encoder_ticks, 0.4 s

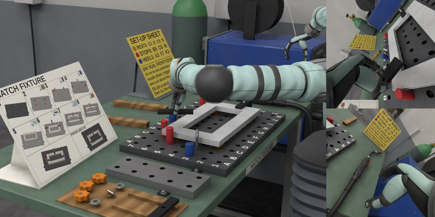R joints 31 130 -36 122 110 -38 42, 411 -440 186, 0 0 -100, 100 -8 0, 64, tips 13 1 104, 18 78 105, 3 77 105. L joints 74 79 -68 109 99 -42 1, 537 220 113, 24 1 -97, -57 81 -13, 20, tips 12 -22 104, 17 -54 105, 3 -55 105. Torso joints 252. Base. Camera -351 1454 623, 58 -75 -32, -79 -61 0
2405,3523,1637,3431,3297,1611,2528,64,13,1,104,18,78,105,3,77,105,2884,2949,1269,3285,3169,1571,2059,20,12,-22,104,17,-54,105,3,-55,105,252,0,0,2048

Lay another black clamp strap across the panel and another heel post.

2408,3526,1634,3432,3301,1614,2525,64,13,0,104,18,78,105,3,77,105,2934,2769,1277,3118,3339,1500,1825,6,16,-47,95,17,-38,99,3,-47,102,251,0,0,2048
